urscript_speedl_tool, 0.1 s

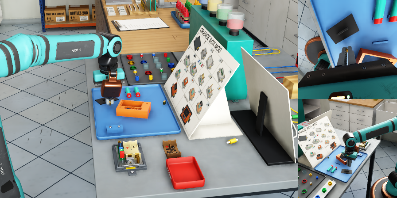R -144 726 1422, 0 100 0, 96 0 27, 6. Camera 756, 0 45 89, 100 -1 0

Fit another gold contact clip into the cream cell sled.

speedl(in_tool([-0.065, -0.001, -0.104, 0.00, 0.00, -0.35]), a=5)
rq_move(254)
